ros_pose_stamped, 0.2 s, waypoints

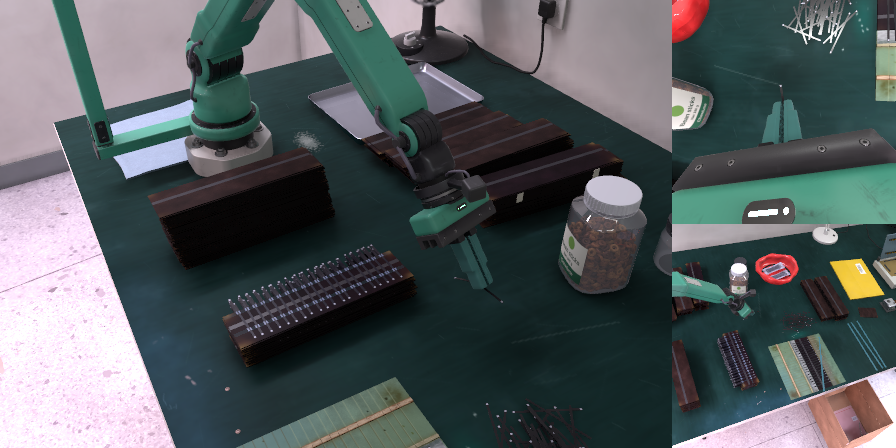R 621 151 835, 57 14 -81, 23 -97 0, 3. Camera 1144 -319 1467, -71 34 -61, 46 89 -4
pose: {position: {x: 0.6207, y: 0.1510, z: 0.8350}, orientation: {x: -0.944, y: -0.112, z: -0.307, w: 0.037}}
gripper: {position: 0.0026}

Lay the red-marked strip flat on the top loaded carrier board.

pose: {position: {x: 0.5785, y: 0.0715, z: 0.8630}, orientation: {x: -0.954, y: -0.057, z: -0.294, w: 0.019}}
gripper: {position: 0.0000}
